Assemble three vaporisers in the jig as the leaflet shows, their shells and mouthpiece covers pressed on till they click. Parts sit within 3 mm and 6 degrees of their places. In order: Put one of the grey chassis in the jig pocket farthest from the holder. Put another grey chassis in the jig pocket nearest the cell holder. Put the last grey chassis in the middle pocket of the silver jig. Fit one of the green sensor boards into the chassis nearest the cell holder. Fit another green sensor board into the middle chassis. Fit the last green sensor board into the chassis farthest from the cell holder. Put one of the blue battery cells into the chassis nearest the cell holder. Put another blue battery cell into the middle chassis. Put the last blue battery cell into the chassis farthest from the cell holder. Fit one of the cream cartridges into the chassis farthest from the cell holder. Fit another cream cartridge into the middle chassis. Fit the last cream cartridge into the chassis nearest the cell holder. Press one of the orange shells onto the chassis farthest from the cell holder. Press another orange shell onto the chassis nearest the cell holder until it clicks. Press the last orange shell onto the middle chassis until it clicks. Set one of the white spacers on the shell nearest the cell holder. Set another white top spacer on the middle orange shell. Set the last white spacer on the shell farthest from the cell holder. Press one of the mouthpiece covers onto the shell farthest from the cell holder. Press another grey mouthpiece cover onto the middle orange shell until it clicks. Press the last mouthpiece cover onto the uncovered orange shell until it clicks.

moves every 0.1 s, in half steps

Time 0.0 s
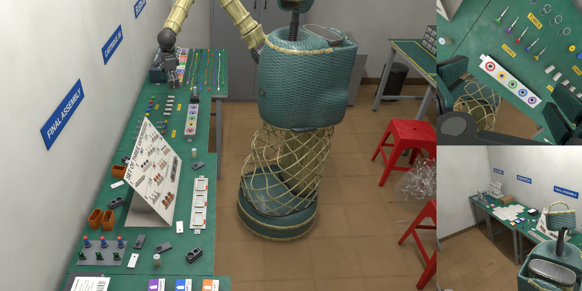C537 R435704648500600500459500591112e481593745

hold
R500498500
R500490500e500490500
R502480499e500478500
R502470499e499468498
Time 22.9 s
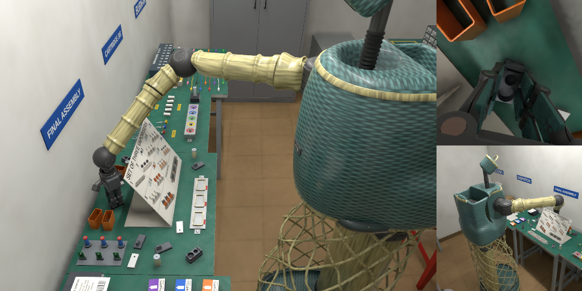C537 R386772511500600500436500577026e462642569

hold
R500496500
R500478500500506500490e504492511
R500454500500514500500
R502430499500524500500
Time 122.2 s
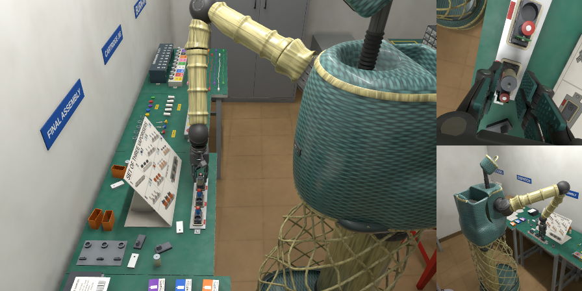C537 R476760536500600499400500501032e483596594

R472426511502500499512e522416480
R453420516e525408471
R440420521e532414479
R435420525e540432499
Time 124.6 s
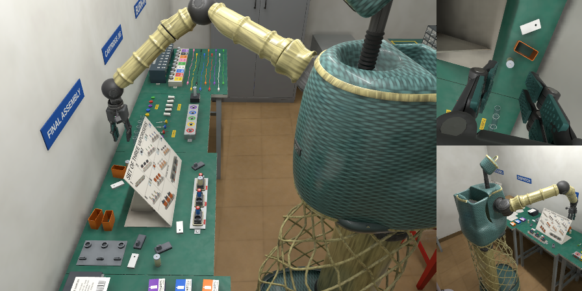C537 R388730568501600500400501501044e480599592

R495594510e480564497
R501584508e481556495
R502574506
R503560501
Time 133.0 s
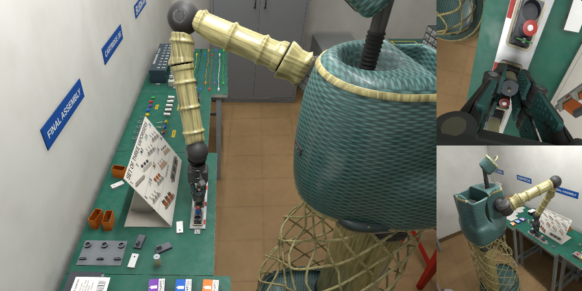C537 R476763511500600500400500501019e465596560

R500500500500500500513
R500500500
hold
hold
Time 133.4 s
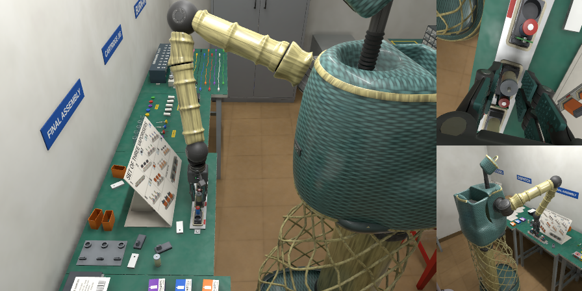C537 R476763511500600500400500501033e465596560

R502494499
R500478500
R499458496
R493444481500504500500
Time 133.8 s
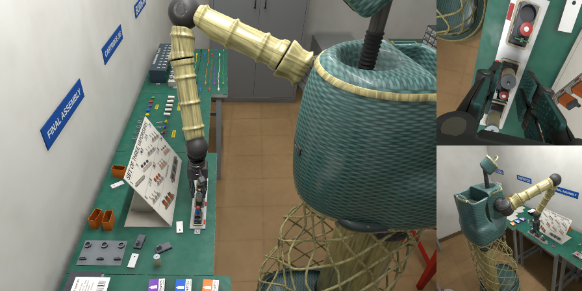C537 R475757511500600500400500501033e467591559

R485442463500510500511
R471454436500514500500
R461472416500518500500
R457484405502518499500
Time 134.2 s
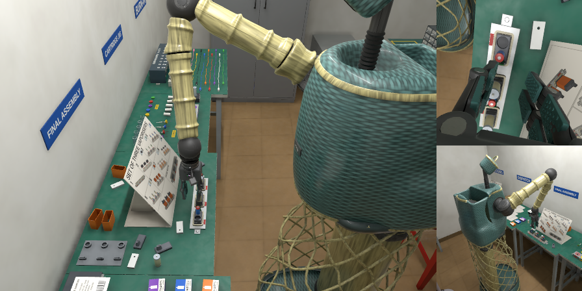C537 R469748496500600500401500513044e467581547

R457490405500518500500
R457494405500518500500e486510443
R457496407500520500500e486520452
R457500407498520501500
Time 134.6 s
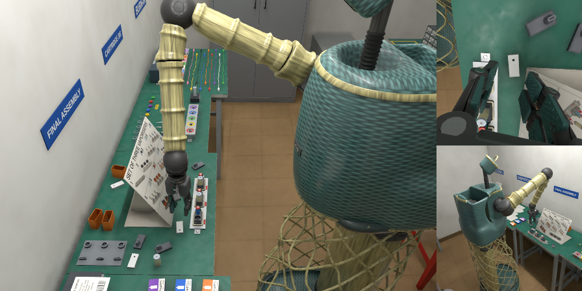C537 R459747475500600501404500527044e464583532

R457502405498518501500
R457504405498518501500e486532452
R457506407498518501500e486534452
R460510415500516500500e487534449
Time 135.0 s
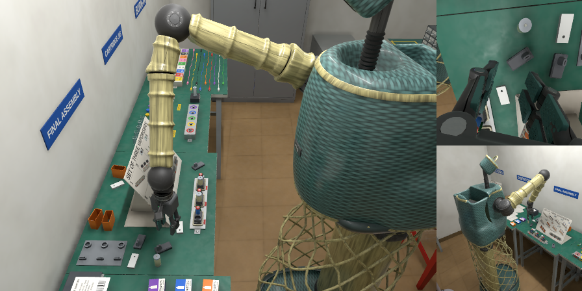C537 R449748455500600500408500540044e461589521

R462512420500516500500e489534451
R468516429498514501500e491536454
R473520442499512503500e492534458
R481526456499510503500
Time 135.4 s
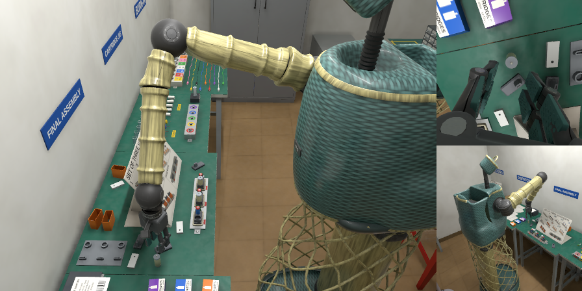C537 R443751442500600500412500548044e459597511

R486530471
R494528485498502501500
R498522494
R500514500
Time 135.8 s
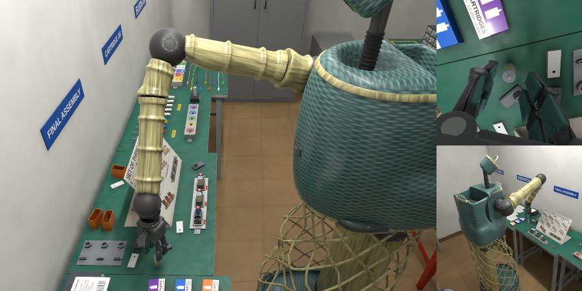C537 R441758438500600500414500551044e458603506

hold
hold
hold
R502516499
R502534499
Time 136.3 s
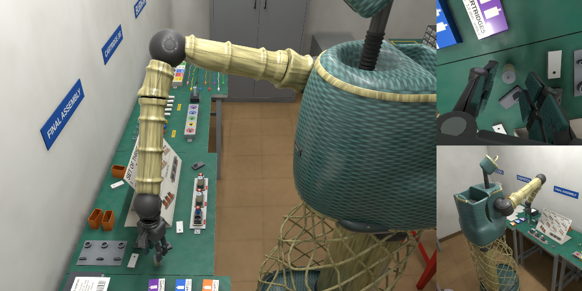C537 R441758438500600499414500551044e457604505

R500542500e493536492
R499540498
R502528499
R500512500
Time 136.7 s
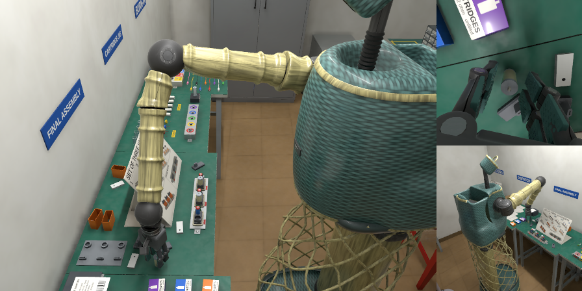C537 R441767437500600500414500551044e456611503

hold
hold
R500500500500500500468
hold
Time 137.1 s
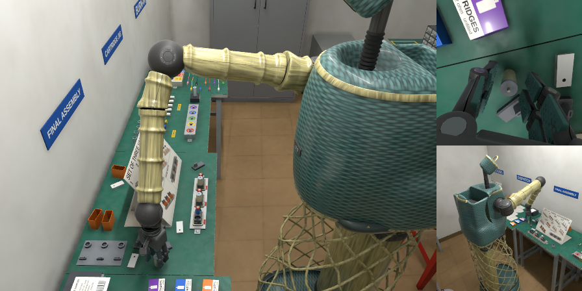C537 R441768438500600500414500551044e456611503

hold
hold
R503496501
R508480510500496500500
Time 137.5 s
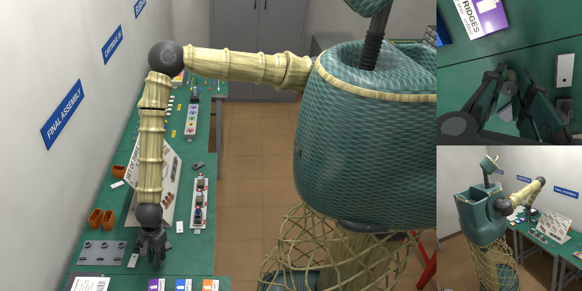C537 R441768438500600500414500551020e456610503

R514462520500490500500
R528452538500486500500
R541448555502482499500e512440541
R550448568502478499500e514436552
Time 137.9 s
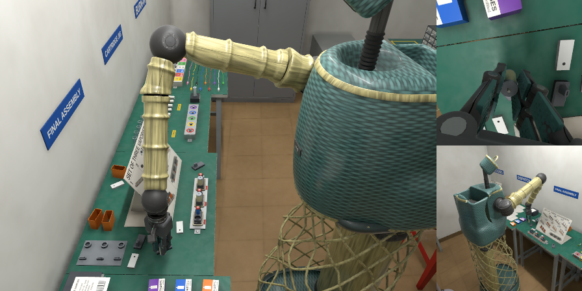C537 R446760444499600499410500544020e458599509

R556450577502476499500e517436554
R559454580502474499500
R560458582501474497500
R561462584501476497500e523446553
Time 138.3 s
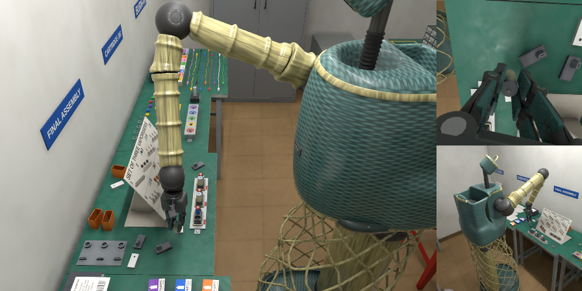C537 R458749460499600500403499526020e463585520

R559468584500476500500e523452553
R556486583500476500500e517468545
R551506577502478499500e506492538
R540528558502484499500
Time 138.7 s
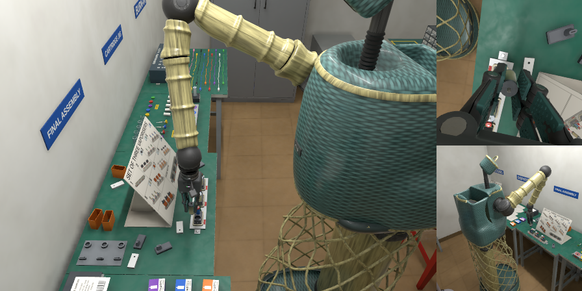C537 R472744480499600499400499506020e467578530

R527544537501490497500
R514550518502494499500
R504546505
R500534500500500500500
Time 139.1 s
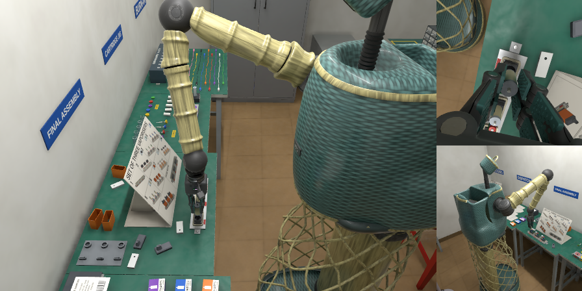C537 R475755486500600500400500501020e462587533

R500524500
R502512499
hold
hold
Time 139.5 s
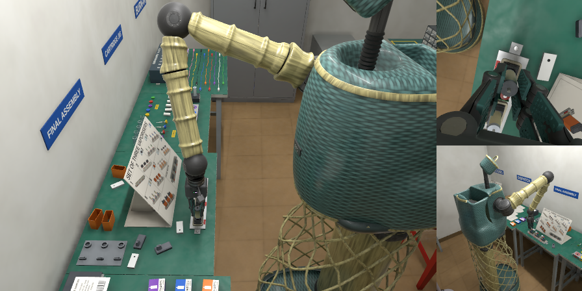C537 R475758486500600500400500501020e461591533

R500502500
R499504503
R499506503
R498508501
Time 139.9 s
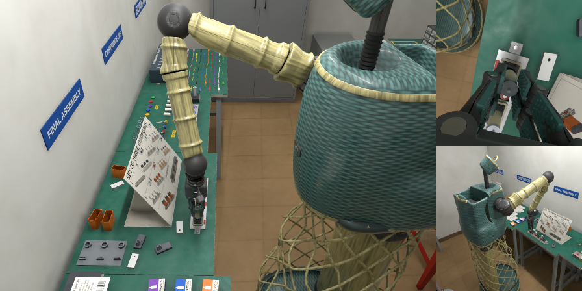C537 R475759486500600500400500501020e461592534

R499510498
R499510498
R500510500
R500514500
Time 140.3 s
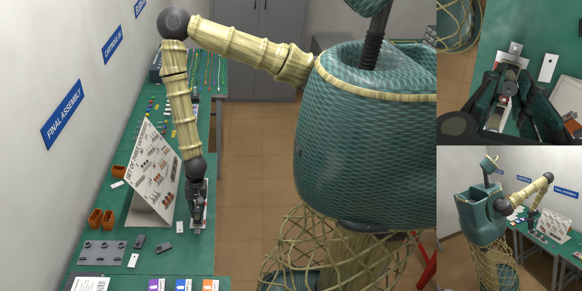C537 R475761486500600500400500501020e460594533

R500518500
R500520500
R502522499
R500520500
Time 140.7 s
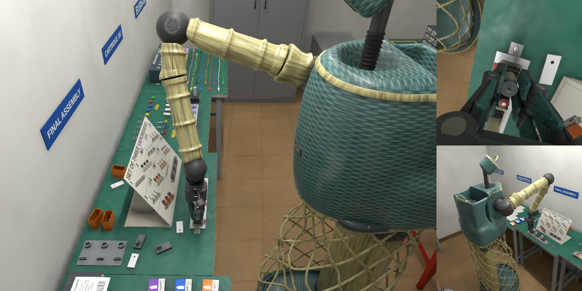C537 R475763486500600500400500501020e459596533

R500520500
hold
hold
hold
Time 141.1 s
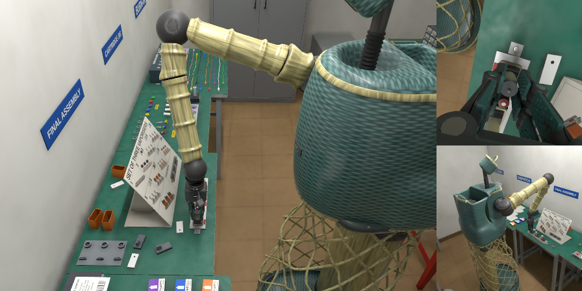C537 R475763486500600500400500501020e459596533

hold
hold
hold
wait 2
R503510501
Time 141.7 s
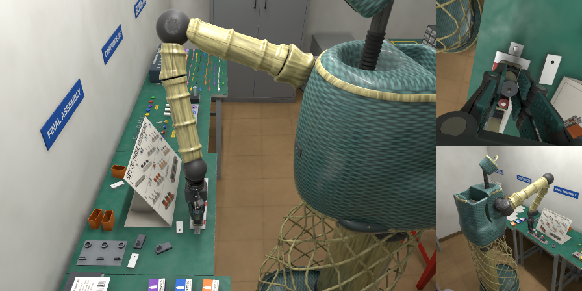C537 R475763486500600500400500501020e459596533

R503502501498500501513
R500500500
hold
R502498499
